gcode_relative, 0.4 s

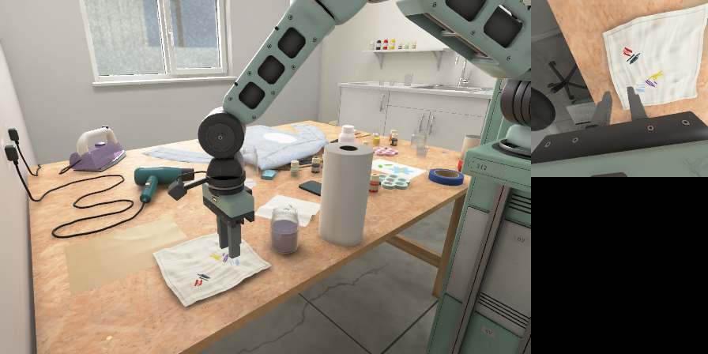R 723 -401 88, 0 0 -100, 3 -100 0, 28. Camera 935 47 422, -51 -78 -37, -83 55 0

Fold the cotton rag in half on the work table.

G91 G1 X0.9 Y2.7 Z-15.8
